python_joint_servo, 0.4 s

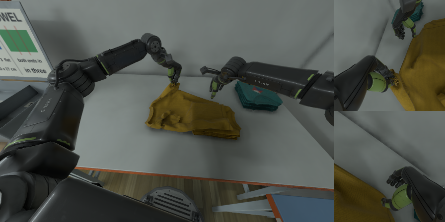R joints 103 21 -109 73 -105 57 -122, 649 -90 68, 0 0 -100, 100 5 0, 42, tips 15 18 125, 21 75 125, 4 75 125, -13 76 122, -27 78 109. L joints 93 35 -82 76 91 -63 -1, 612 126 126, 0 -1 -100, -74 67 -1, 0, tips 14 -40 125, 21 -52 126, 5 -51 126, -12 -47 121, -28 -49 109. Torso joints 291. Base. Camera 100 22 459, 65 18 -73, 27 -96 0
right.servo_j([1.796, 0.362, -1.905, 1.270, -1.838, 0.990, -2.130])
right.gripper.move(0.042)
right.move_thumb(0.015, 0.018, 0.125)
right.move_index(0.021, 0.075, 0.125)
right.move_middle(0.004, 0.075, 0.125)
right.move_ring(-0.013, 0.076, 0.122)
right.move_little(-0.027, 0.078, 0.109)
left.servo_j([1.632, 0.606, -1.428, 1.322, 1.590, -1.101, -0.014])
left.gripper.move(0.000)
left.move_thumb(0.014, -0.040, 0.125)
left.move_index(0.021, -0.052, 0.126)
left.move_middle(0.005, -0.051, 0.126)
left.move_ring(-0.012, -0.047, 0.121)
left.move_little(-0.028, -0.049, 0.109)
torso.move(0.291)
base.move(0.000, 0.000, 0.000)

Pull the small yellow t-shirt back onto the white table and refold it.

right.servo_j([1.758, 0.260, -1.860, 1.078, -1.677, 1.073, -2.320])
right.move_index(0.021, 0.076, 0.126)
left.move_thumb(0.019, -0.075, 0.106)
left.move_index(0.019, -0.031, 0.116)
left.move_middle(0.005, -0.040, 0.120)
left.move_little(-0.027, -0.049, 0.109)
